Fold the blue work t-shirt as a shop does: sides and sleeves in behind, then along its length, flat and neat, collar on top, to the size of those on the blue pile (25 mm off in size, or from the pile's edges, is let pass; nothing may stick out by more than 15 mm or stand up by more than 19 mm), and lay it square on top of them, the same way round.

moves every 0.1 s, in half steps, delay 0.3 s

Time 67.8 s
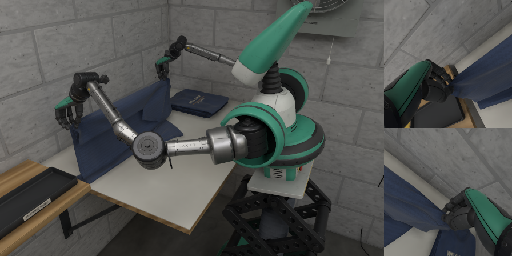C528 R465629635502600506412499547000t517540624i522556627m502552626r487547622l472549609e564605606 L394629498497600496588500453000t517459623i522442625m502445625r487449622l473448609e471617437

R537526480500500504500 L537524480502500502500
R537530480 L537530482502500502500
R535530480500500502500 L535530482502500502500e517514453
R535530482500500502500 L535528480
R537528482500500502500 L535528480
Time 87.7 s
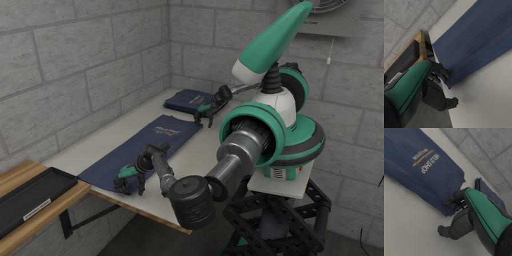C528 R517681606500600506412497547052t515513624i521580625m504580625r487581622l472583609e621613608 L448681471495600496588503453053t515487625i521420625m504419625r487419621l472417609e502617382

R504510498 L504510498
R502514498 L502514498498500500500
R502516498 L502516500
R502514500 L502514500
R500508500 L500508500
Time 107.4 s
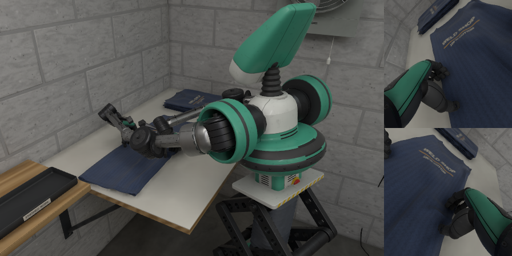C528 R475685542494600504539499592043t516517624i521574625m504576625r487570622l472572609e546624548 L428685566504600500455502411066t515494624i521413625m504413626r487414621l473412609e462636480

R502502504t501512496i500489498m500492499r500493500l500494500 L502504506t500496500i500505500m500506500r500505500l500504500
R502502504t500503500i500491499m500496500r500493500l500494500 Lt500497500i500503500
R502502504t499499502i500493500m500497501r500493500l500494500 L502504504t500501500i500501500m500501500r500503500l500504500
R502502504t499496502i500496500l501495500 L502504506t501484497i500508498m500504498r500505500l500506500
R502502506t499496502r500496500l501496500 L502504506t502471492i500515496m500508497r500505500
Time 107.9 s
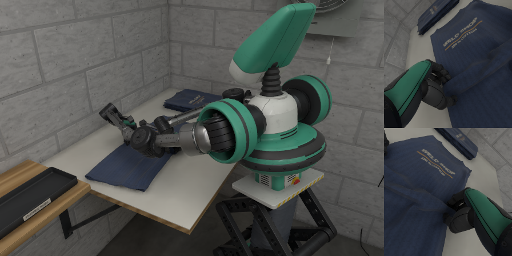C528 R476686544494600504539498592005t517543619i521563624m504564623r487565622l472567609e546625549 L429685567504600500455502411040t515482625i521426625m504426626r487427621l473424609e462636481

R502504506t499496502m500498501r500497500l500496500 L502504506t503469491i500515496m500508498l500504500
R502504506t499496501i500499500m500499501 L502502506t501484495i500509498m500506499r500504500l500504500
R502502504 L502500506t500499500i500503500m500503500r500505500l500505500
R502504504t499497501r500499500l500499500 Lt499504502i500502501m500502501r500505500l500505500
R502504504i500501501 Lt499505502i500501501r500504500l500504500
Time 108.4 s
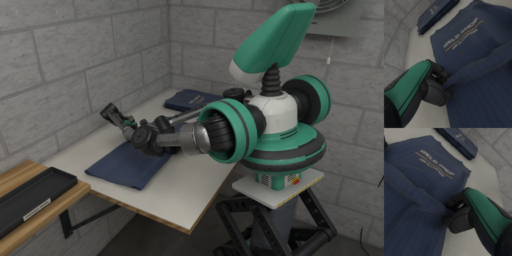C528 R476685545494600504539498592008t516536623i521559624m504560624r487558622l472560609e547625550 L429685568504600500455502411009t516460620i521438623m504434623r487433621l473431609e463636482

Rt499498501 L500502502t499505502i500500501r500503500l500503500
Rt499498501r500499500 Lt500504502m500501501r500503500
Rl500499500 Lt500504502l500502500
Rr500499500
Rt499500500i500499500m500500501 Lm500501500r500502500l500502500
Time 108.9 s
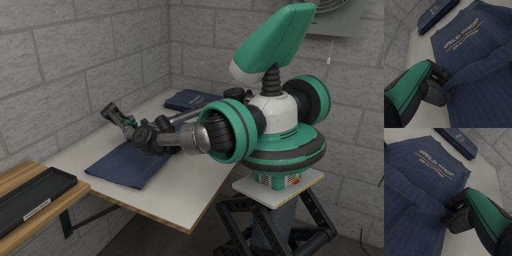C528 R477685545494600504539499592011t516534623i521559625m504560624r487557622l472558609e547625551 L430685569504600500455502411014t515466622i521438625m504436624r487439621l473437609e463635482

Rt500510497i500494498m500497500r500499500 Lt501489497i499506499m500504499
R502504502t502524491i499487495m500493498l500499500 Lt502475490i499513495m500508497
Rt504536481i499480491m500490495 L500502502t504464482i499520492m500512496l500501500
R500504502t504534481r500499500 L502502502i499519492m500511496r500502500l500502500
R500504502t504534481i499480491m500491496l500499500 L502502502
R502502502r500498500 Lt504469483i499520492m501510496r500502500l500502500
R502502504t504534481i498479491m501490496l501498500 L500502504t505469483i501521492m501511496r500502500l500502500
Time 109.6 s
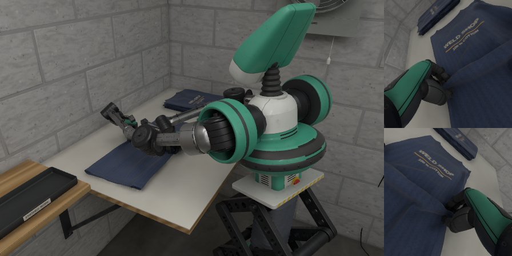C528 R477685546494600504539499592004t516538623i521557624m504557624r487555622l472557609e548625551 L430685569504600500455502411006t516461622i521441624m504440624r487442622l473440609e463635483

Rm501489496r500498500 Lt505468483l500502500
Ri498478491 Li501522491m500511496r500502500l500502500
R502504504t505534481i502477490l500499500 L502504502t504467482m500512496r500503500l500502500
Rr500499500l500499500 Lt503466481i495522490m500512495l500502500
R500504502t504535481i499477490m500489496 L502504502i494521491m500512495r501503499l500502500
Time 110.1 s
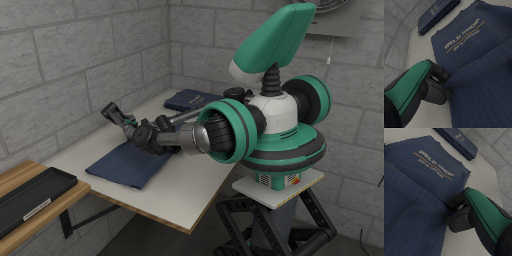C528 R477685546494600504539498592003t516540622i517558625m504557624r487553622l473555609e548625551 L430685570504600500455502411004t517461622i523442625m505441625r487445622l472443609e463635483

Rm500489495r500499500l500499500 Lt503465481m501512495r501503499
Rl500499500 Lt504465481i498523490l500501500
Rt503536480i497476489m501489495r500499500l500498500 Li501524490m501512495l500501500
Li500525489m500513494r500502500l500501500
Rt503536480 Lt503465480l500501500
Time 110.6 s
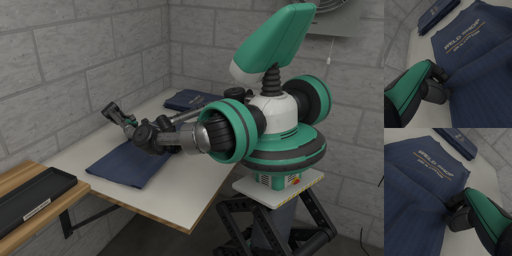C528 R477685546494600504539498592003t518539623i523558626m503556625r487551622l473554609e548625552 L430685570504600500455502411003t516460622i519441625m503443625r487447622l472446609e463635483

Ri499475489 Lt504464480l500501500
Rr500499500 Lt504464480r500502499
Rm502488495
Li499525489m501513494l500501500
hold
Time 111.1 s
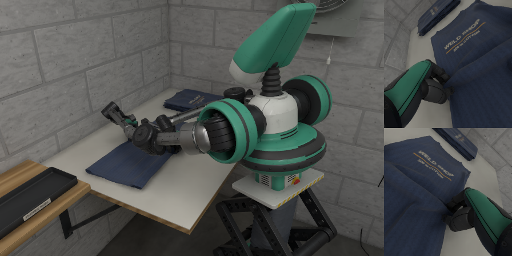C528 R477685546494600504539498592002t517540623i520559626m503556625r487551622l473552609e548625552 L430685570504600500455502411003t517460623i520442626m503443625r487448622l472447609e463635483

Lr500502500
R500502502t502537479 L500502502t504463479i499526488m502513494
R500496504 L500498502
R502488506i496475488 L500488506502500500500r501502499
R507476510502500498500 L503476512504500498500m500514493l500501500
R509464511504500498500m501487494r500499500l500499500 L507464516504500498500
R511456515506500498500 L509456517504500498500
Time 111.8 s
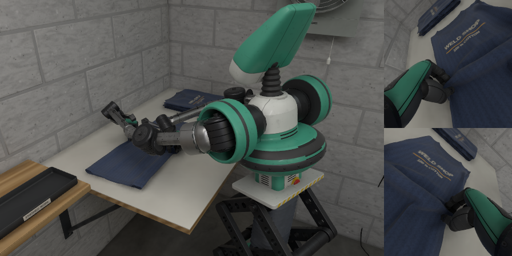C528 R478685547494600504539498592003t519540623i523558626m504556625r487550622l473552609e548624552 L430684570504600500455502411003t517461623i520442626m504444626r487449622l472449609e463635484

R513454517508500498500i498474488 L509452519508500498500r500502500
R513452519510500495500e503462512 L509452521510500495500t504463479m503513494
R513454523512500495500e501448510 L511452523510500493500
R514454525512502495500e500444508 L513452523512500493500i500527488
R514454525512502495500e502446506 L515456523512498493500m501514493
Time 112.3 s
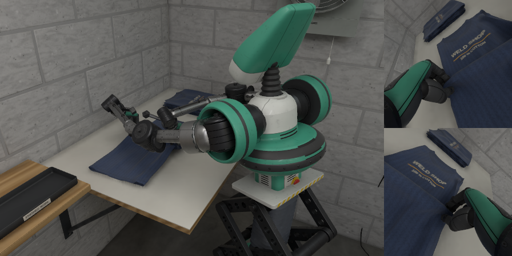C528 R480675550496600508539494592003t518540623i521558626m505556626r487549622l473551609e550620556 L432675575506600504455507411002t517460623i519442626m502444626r488450622l472450609e463632485

R514454525512500493500e502446504 L513454523512498495500
R513454523512500493500e504448502 L513452523512500495500t504463479r500502499
R513454523512500493500e504448498 L513454523512500493500
R513452523512500495500e504448496 L513454521512500493500l500501500
R513452523512500495500e508448496 L513454521512500495500
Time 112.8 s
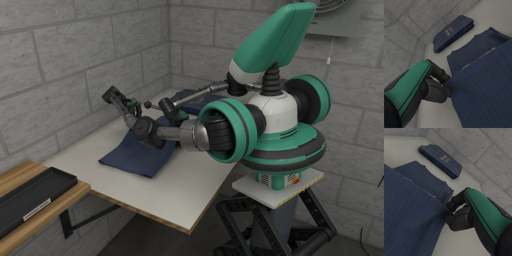C528 R484663557500598519538482591002t518540623i520559626m505556626r487549622l473551609e550606558 L435662581511598515456518412002t517460623i520442627m504444626r487450622l472450609e463629487

R515454521512502493500e508454494 L515454521512500493500i499528487m501515493
R515452523512502493500e507454492 L515452523514500493500
R513454521512500495500i499473488e508458494 L513454521514500495500
R513454521514500495500e511458491 L513452521512500495500
R515458519512502495500e509464491 L513458519510500493500t503463478
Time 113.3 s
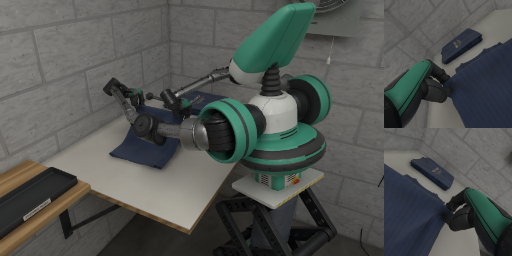C528 R487650564505595530537470588002t518540623i520559626m505556626r487549622l473551609e552592557 L439650588517595525457530415002t517459623i520441627m505444626r487451622l472451609e464626490

R513462517510502495500e507470492 L511464517510500493500
R509468513508500496500e508476494 L509470513510500495500
R506478508506500496500e504484494 L506480508
R504488504504500498500e502492496 L504488504
Re502498500 L502492502502500500500
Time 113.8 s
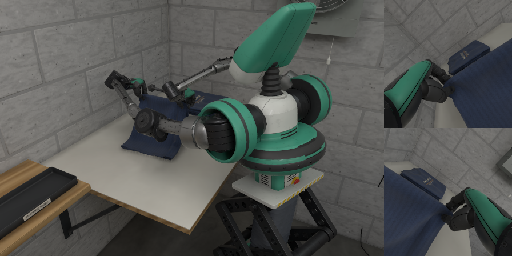C528 R491638570509591540536459584002t518541623i520559627m505557626r487549622l473551609e555581555 L443638594522591535459541419002t518459623i521442627m506444627r487451622l472451609e465623492

hold
hold
hold
hold
hold
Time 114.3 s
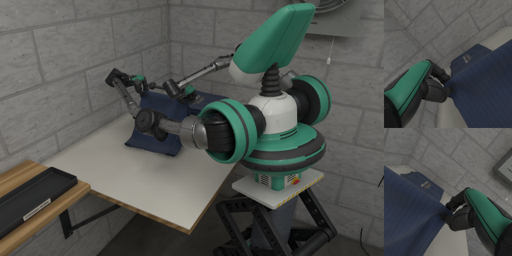C528 R492635571511590543535456583002t518541623i520559627m505557626r487549622l473551609e555579555 L444635595523590538459544420002t518459623i521441627m506443627r487451622l472451609e465623493

hold
L502498500
hold
hold
hold
R500498500
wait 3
R502496500 L502496500
R502492502502500500500 L504492502502500498500
R504484504504500500500e504486494 L506484504
R506476504504500498500e505478490 L508476507504500498500
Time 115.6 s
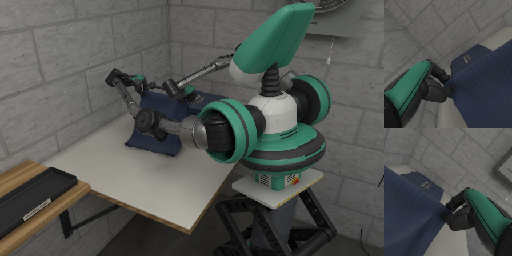C528 R492635571511590543535456583002t518541623i520559627m505557626r487549622l473551609e555579555 L444635595523590538459544420002t518459623i521441627m506443627r487451622l472451609e465623493

R508470506506500498500e509474489 L509468509506500498500
R510466507508500498500e509474489 L511464511508500498500
R511462509508500498500e509474489 L511462513508498496500
R511458511508502496500e511472487 L513458513510498495500
R513456513510502495500e511472487 L513456513510500495500
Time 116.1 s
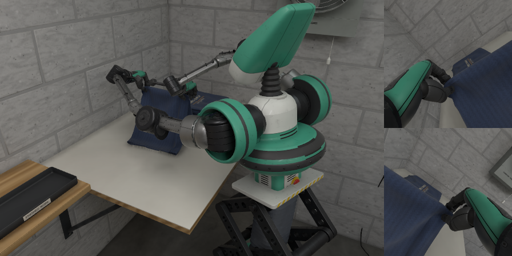C528 R493630573512588547534452581002t518541623i520559627m505557626r487549622l473551609e557575553 L446629597525588541460548422002t518459623i521441627m506443627r487451622l472451609e466621494

R513456511510500495500e513474489 L513456513510500495500
R513458513510500497500e513474489 L513456513510500495500t503463479
R513460513510500497500i499472487e513478491 L511460511510500495500
R513458515510500495500e513478491 L511458511510500495500
R513462515510500495500e513480491 L511462509508500496500
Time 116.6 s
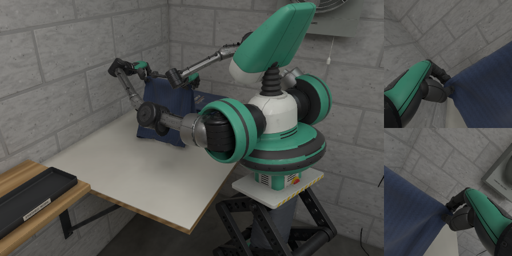C528 R496618576515583553532445577002t518541623i520559627m505557626r487549622l473551609e560568550 L449618601528583548463555426002t518459623i521441627m506443627r487451622l472451609e467618496

R513460515508498498500e516480497 L509460509508498496500
R513462515508496498500e520484505 L508462507508496498500
R513460517508494498500e523486511 L508458507508492498500
R513460517506492498500e527488518 L506460506506490498500
R511460517504490498500e531486520 L506458506506490498500
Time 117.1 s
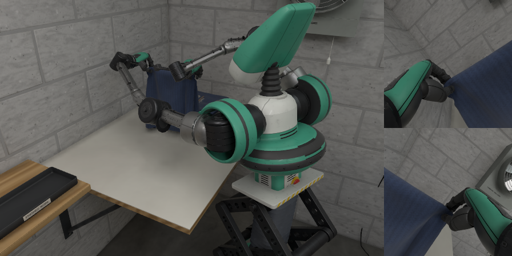C528 R500607581517578560530438572002t518541623i520559627m505557626r487549622l473551609e564562548 L452608604531578554466562430002t518458623i521441627m506443627r487451622l472451609e468615498

R513462519504490500500 L506460506506490498500
R513464519506492500500 L506462506504490498500
R513466521506492498500 L506466506504490498500
R511472523504490498500 L504472506506490498500
R511478523504490500500 L504478506506490498500e492502494
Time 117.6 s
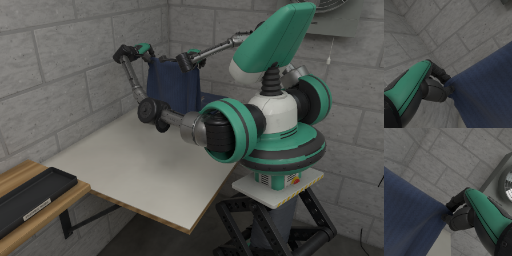C528 R503597586513575565523434571002t518541623i520559627m505557626r487549622l473551609e572558552 L453597607527574561473567431002t518458623i521441627m506443627r487451622l472451609e468615497

R512484525504490500500e531496518 L504484506504490500500
R512488525502488498500e534498524 L506486504502490500500
R512492529502486498500e537496522 L504492504502488498500
R512492531502486500500 L504490504502488498500
R510494533500486500500 L504494504502488500500
